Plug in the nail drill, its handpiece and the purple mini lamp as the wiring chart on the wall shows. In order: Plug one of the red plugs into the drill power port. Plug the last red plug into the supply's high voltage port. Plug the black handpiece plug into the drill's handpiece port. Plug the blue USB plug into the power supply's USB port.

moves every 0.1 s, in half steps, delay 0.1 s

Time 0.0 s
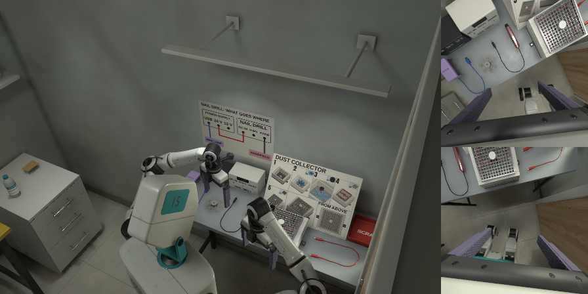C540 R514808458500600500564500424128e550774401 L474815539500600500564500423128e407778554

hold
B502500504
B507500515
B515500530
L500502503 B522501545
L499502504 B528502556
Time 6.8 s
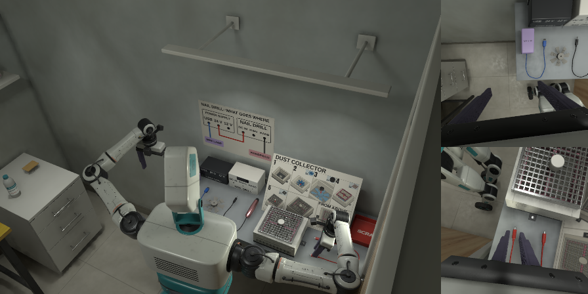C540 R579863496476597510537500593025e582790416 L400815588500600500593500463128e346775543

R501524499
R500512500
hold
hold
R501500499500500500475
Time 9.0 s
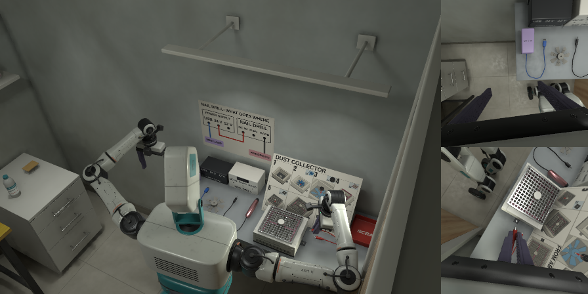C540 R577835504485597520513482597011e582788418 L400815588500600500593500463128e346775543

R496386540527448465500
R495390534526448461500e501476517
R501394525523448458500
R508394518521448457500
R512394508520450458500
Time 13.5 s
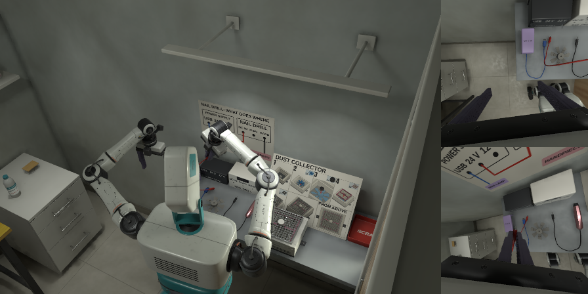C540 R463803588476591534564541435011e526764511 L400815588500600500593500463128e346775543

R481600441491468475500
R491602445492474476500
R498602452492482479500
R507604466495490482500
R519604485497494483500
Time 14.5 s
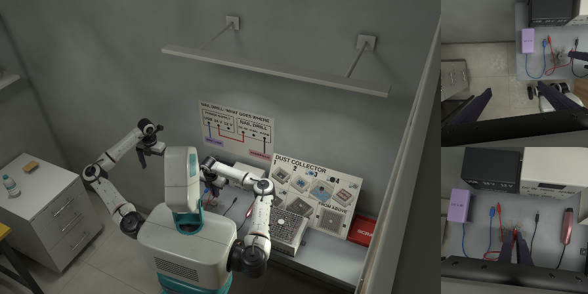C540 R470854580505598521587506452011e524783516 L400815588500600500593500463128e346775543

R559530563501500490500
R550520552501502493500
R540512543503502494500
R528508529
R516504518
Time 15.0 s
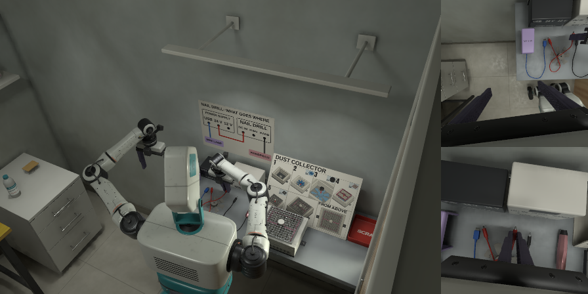C540 R483861593512597522587500451011e518788517 L400815588500600500593500463128e346775543

R507502510
hold
hold
hold
hold
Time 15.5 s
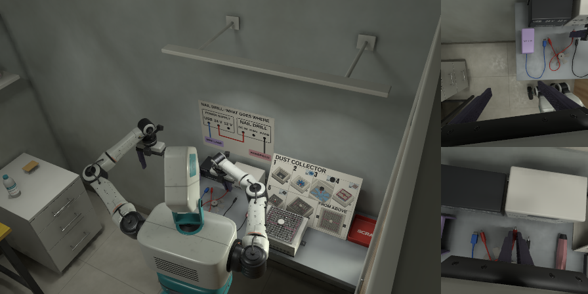C540 R485862596512597522587500451011e517789517 L400815588500600500593500463128e346775543

R506498511501498499500
R511498521
R511500521
R508502518
R506500514
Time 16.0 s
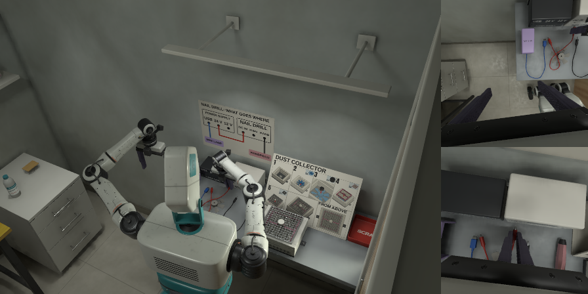C540 R487862599513597523588500452011e514790518 L400815588500600500593500463128e346775543

R505500510
R506500511
R507500512
R505498510
hold
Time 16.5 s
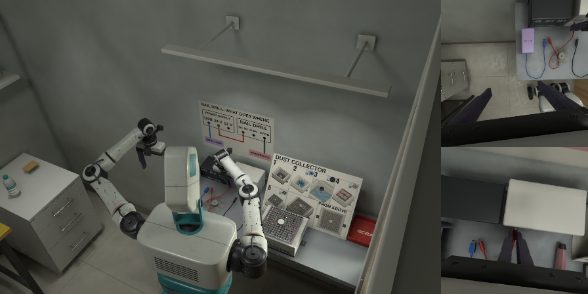C540 R489862602512597522588500452011e509791518 L400815588500600500593500463128e346775543

hold
hold
R502500507504500504500
R502500507507500510500
R505498510509498511500
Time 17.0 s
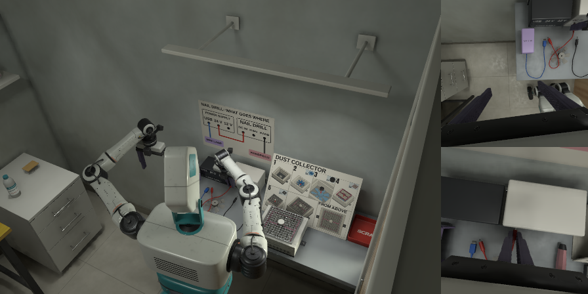C540 R489862602511597524587502451011e510791518 L400815588500600500593500463128e346775543

R505498513507498510500
R508498515506500505500
R510500518
hold
R506500511
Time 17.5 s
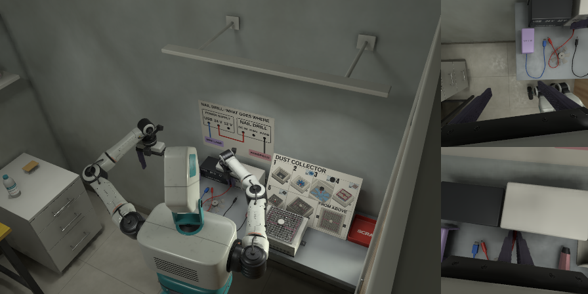C540 R490862604504596526587509452011e516791517 L400815588500600500593500463128e346775543

R502500504
R498500496
R497500494
hold
hold
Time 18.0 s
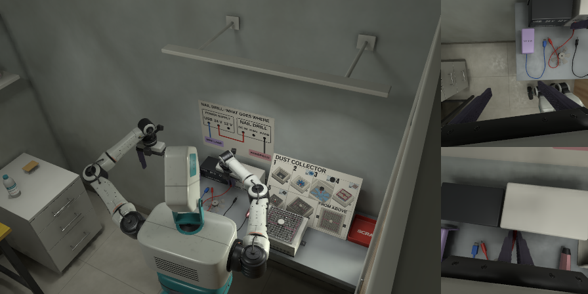C540 R490862604505596528587510452011e519791517 L400815588500600500593500463128e346775543

R497498494497500500515
hold
hold
R497498494499500501500
hold
hold
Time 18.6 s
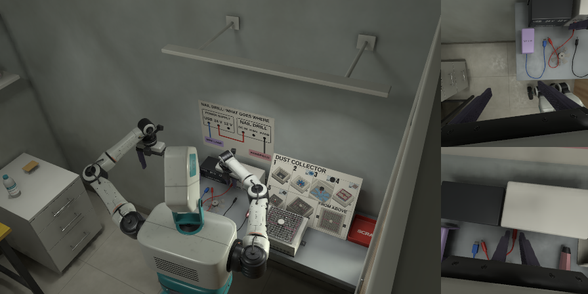C540 R489862603505596528587509452026e518791517 L400815588500600500593500463128e346775543

hold
hold
R501478496 L517504502501498499460
R504454487 L537508504503494500460
R510438469 L561514505507490501460
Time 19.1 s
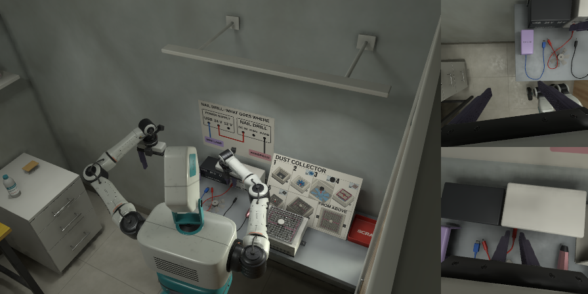C540 R489860603505596527587509452026e519790517 L401815589500600501593500463128e347775543

R515432446 L582520509508486500500
R524434421 L601528512510484498460
R528440403 L614536516513482498460
R532450393 L618544517514480500460e576494539
R535460387 L617550519514480497464e582498536
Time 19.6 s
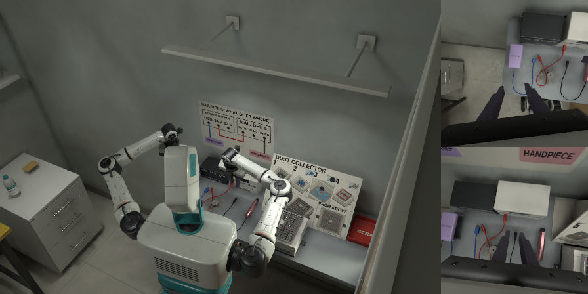C540 R495841583505596529587510452026e540778510 L428823592499600510598503478046e360774552

R535468384 L612558520514480497500
R533472383 L605568522513482495500
R533476383 L593580524513482495500
R534480381 L576590524513484495500
R534482381 L553588522510488495500
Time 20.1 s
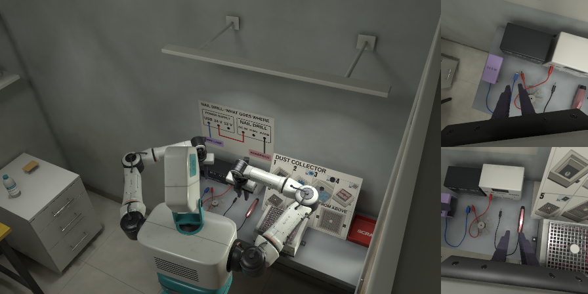C540 R503833555505596529587510452026e562771493 L454839597498598520600503495020e383777561

R532484387e550488426 L530576520508492497500
R528490400e539490432 L513556515506494497500
R523492417 L503538511
R518494440 L499520507
R511496459 L499506501501500499500
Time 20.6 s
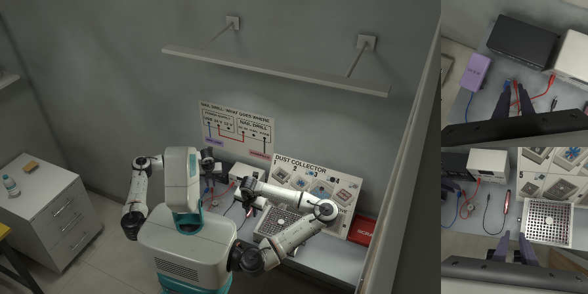C540 R511829527505596529587510452026e575769473 L462857601499597525600501503020e391785562

R506500479
R501500493 L500500500
hold
hold
hold
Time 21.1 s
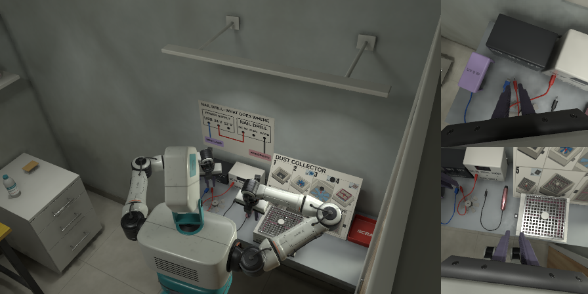C540 R513829521505596528587510452026e577769469 L462858601499597526600500503020e391786562

L503516500
L506532500
L506544500500498500500
L504546498
L501538499
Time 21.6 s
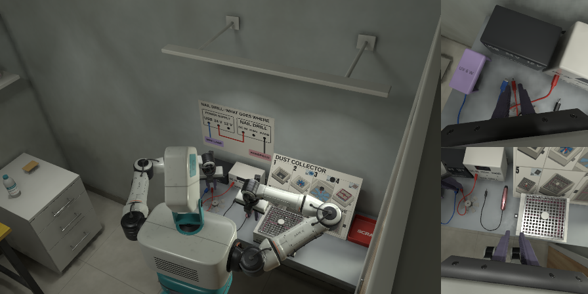C540 R513829522505596527587509452026e577769469 L463866601499597525600500504020e392788563

L500526500
hold
L500504500
hold
L500500500500500500479
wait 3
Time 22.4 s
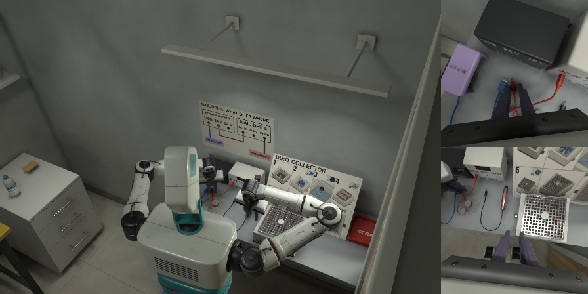C540 R513829522505596527587509452026e577769469 L463870601499597526600500504020e393791563

hold
hold
hold
hold
L502486504
L503472508500502500500
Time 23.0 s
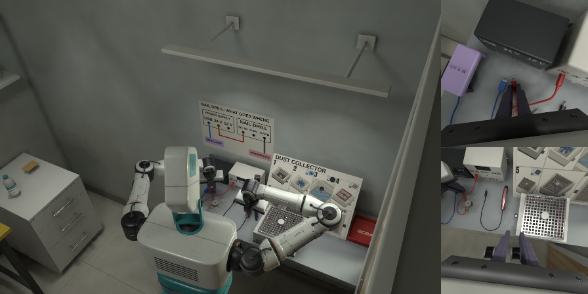C540 R513829522505596527587509452026e577769469 L463870601499597526600500504011e393791563

L499466513500512500500
L495470517500526500500
L492480520500532500500
L489488520500532500500
L489494520500532500500
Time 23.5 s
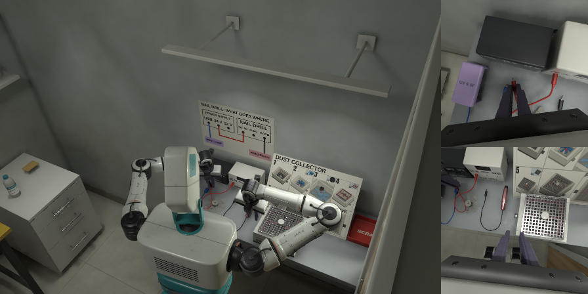C540 R513829522505596527587509452026e577769469 L462863605504597525599500485011e390788562

L489496520500532500500
L486498520500532500500
L487498523500530500500
L495500523500522500500
L502500521500514500500
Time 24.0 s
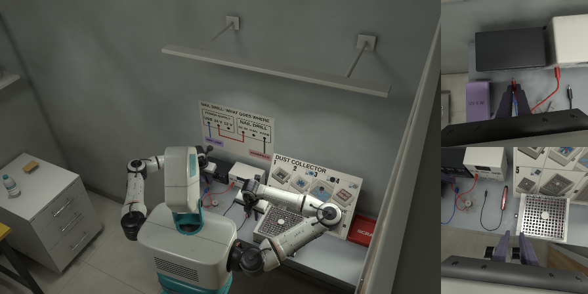C540 R513829522505596527587509452026e577769469 L459862611511597523590500457011e385789562

L503500514501508501500
hold
R500500500
hold
hold
L504500504499500499500
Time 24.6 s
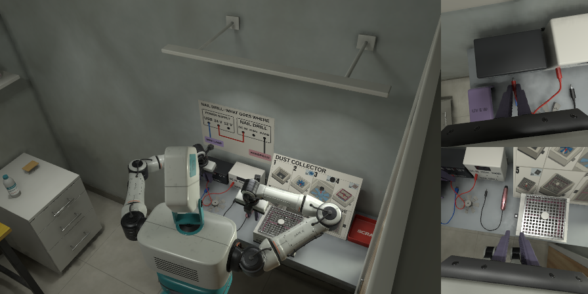C540 R513829522505596527587509452026e577769469 L460862614512597523588501452011e386789562

L507500510
L507500512
L507500512
L507500512
L508500515
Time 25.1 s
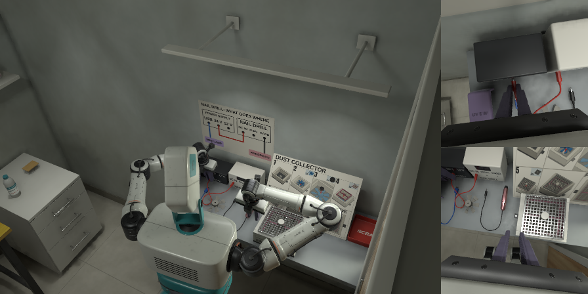C540 R513829521505596527587509452026e577769469 L461862616512597522588500452011e389790562

L509500517
L509500520
hold
L506500511
L502500504
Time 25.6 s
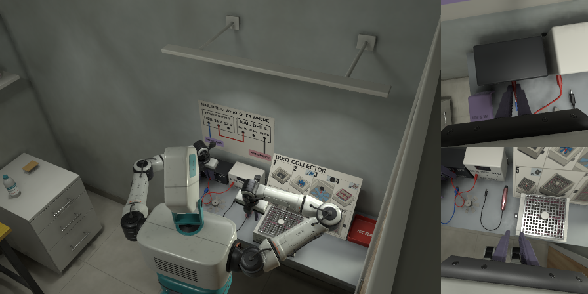C540 R513829521505596528587509452026e577769469 L462862617511597520588500452011e392790563

L497500497
L498500496
L498500496
hold
hold
L498500496500500500515
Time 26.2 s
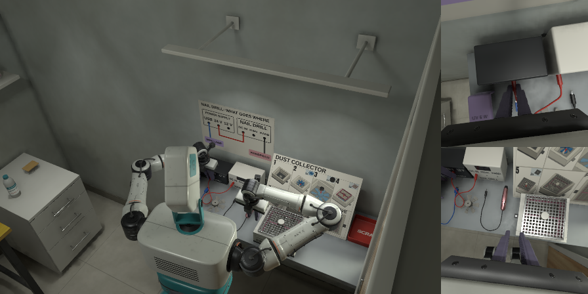C540 R513829522505596527587509452026e577769469 L462862617512597523588500452011e390790563

hold
hold
hold
hold
hold
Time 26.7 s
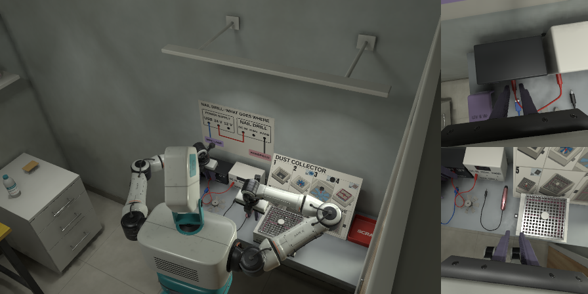C540 R513829522505596527587509452026e577769469 L462862617512597523588500452026e389790562

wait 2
L497480497
L501464490
L520464470e503476500
L542476449e516480501
L560488436e531488502
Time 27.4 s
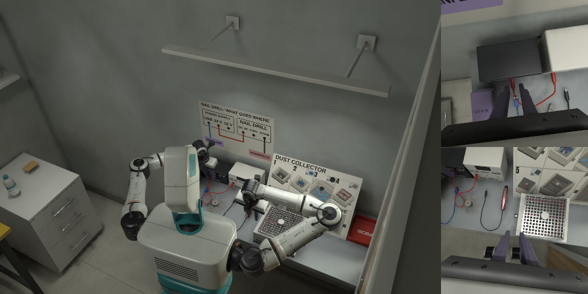C540 R513829522505596527587509452026e577769469 L462857615513597523588500453026e389786562

L570498431e542492501
L573504426500502500500
L573506426
L566512430
L557516439
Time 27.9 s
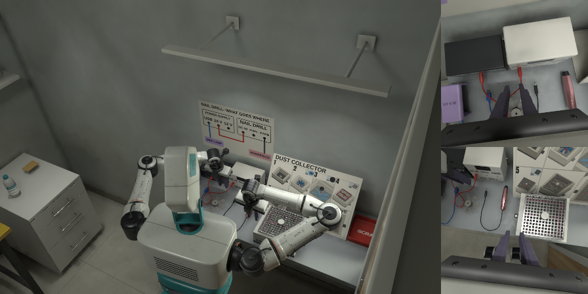C540 R513829522505596527587509452026e577769469 L482855595513596523588500452026e400784562

L542514455
L529510469
L514504485
hold
hold
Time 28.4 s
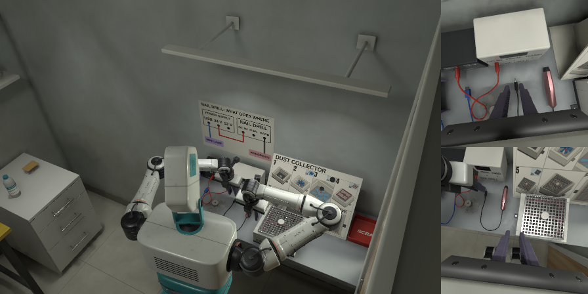C540 R513829522505596527587509452026e577769469 L492858584512597523588500452026e409785561

L500500500
hold
hold
L503516500
L504532498
L503544497
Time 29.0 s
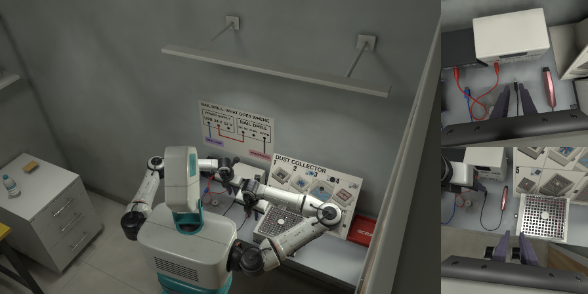C540 R513829522505596527587509452026e577769469 L492860584513597523588500452026e409786561

L503546497
L501538499
L500526500
L500512500
hold
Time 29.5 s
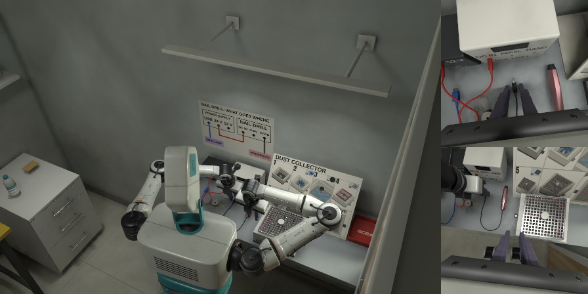C540 R513829522505596527587509452026e577769469 L492869583512597523588500452026e410791561

hold
L500500500500500500474
hold
hold
hold
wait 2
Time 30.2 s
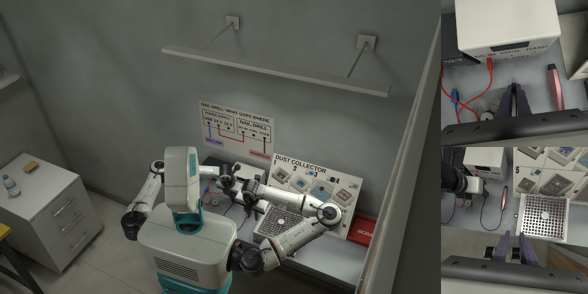C540 R513829522505596527587509452026e577769469 L493870583513597523588500452011e410792561

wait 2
L504482504
L512466508
L536462506
L558468502
L569480499
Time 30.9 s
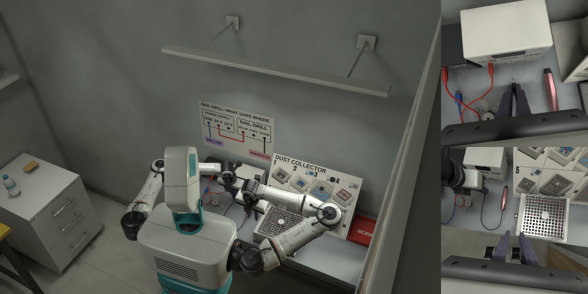C540 R513829522505596527587509452026e577769469 L495866584513597523588500452010e413789561

L568492498
L550498505
L532500513
L514500511
hold
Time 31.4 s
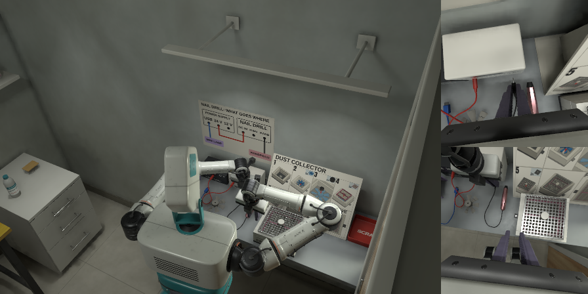C540 R513829522505596527587509452026e577769469 L511862585512597522588500452010e429789555

hold
hold
hold
L502500507
L503500511
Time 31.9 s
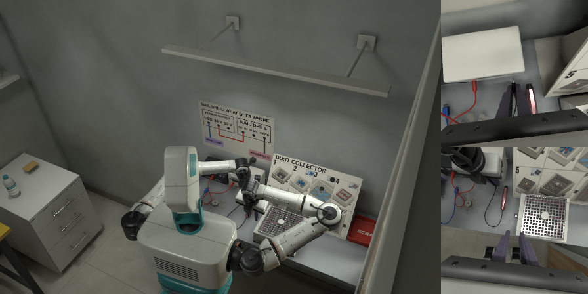C540 R513829522505596527587509452026e577769469 L511862586513597523588500452010e430790555

L506500514
L510500515
L510498518501498501500
L509500520
L509500520
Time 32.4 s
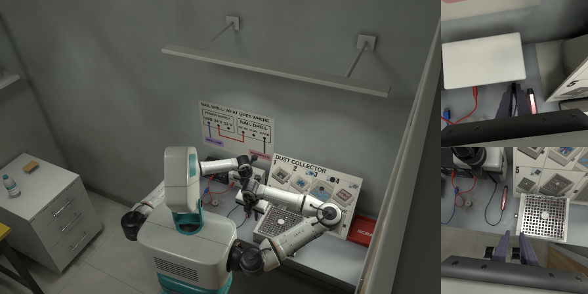C540 R513829521505596527587509452026e577769469 L513862589511597522588500452010e433790553

L509500522
hold
hold
L500500506
L496500499
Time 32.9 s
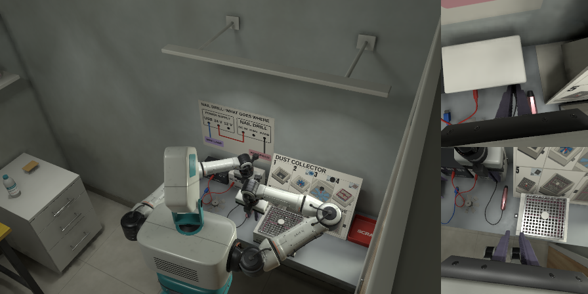C540 R513829521505596528587509452026e577769469 L514862590511597522588500452010e436791551

L494500497
hold
hold
L496500499499500501519
hold
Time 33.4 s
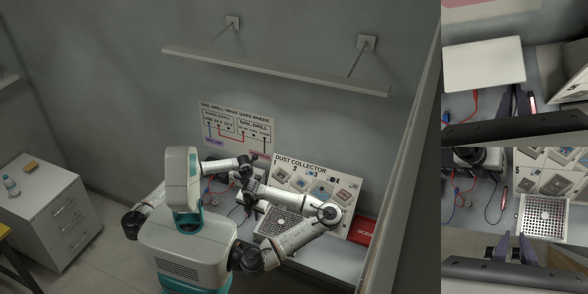C540 R513829522505596527587509452026e577769469 L514862590513596523588500452010e434790553

hold
hold
hold
hold
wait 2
L498478496
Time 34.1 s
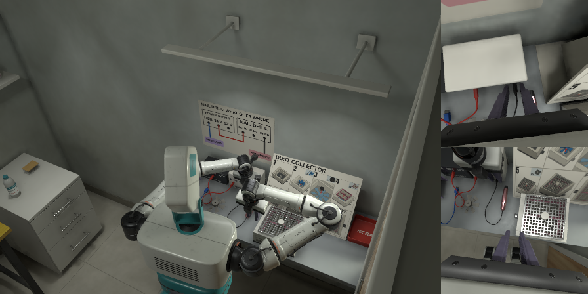C540 R513829522505596527587509452026e577769469 L514862590512597523588500452029e434790553

L493458496
L466452504
L438460513
L415476527
L402490534500500500540
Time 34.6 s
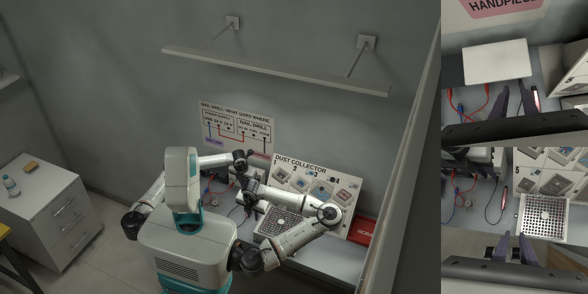C540 R513829521505596528587510452026e577769469 L509854591512597523588500452029e426785557

L395498536500500500540
L395500536499500501540
L395500536499500501540
L395500536
L395498536
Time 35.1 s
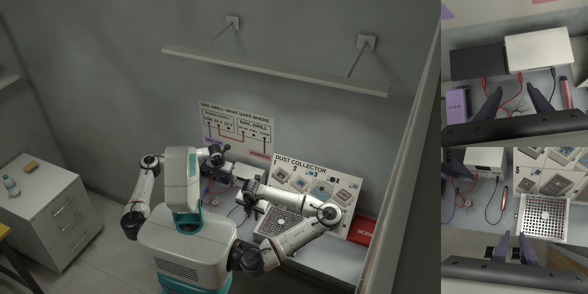C540 R513829522505596528587510452026e577769469 L482851600512596523588500452067e398784562

L396498537499498501500
L396500537
L396502534
L402504531
L412504530
